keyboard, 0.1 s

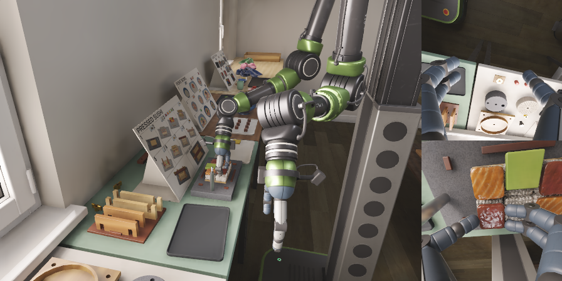R 44 577 992, 0 100 0, 23 0 97, 32, tips 0 -25 129, 12 25 130, -12 24 130. L 134 417 502, 0 100 0, -9 0 -100, 92, tips 0 55 145, 12 -54 147, -12 -54 146. Base. Camera 1428, 0 41 91, 100 0 0

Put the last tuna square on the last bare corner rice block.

R> f1 x15
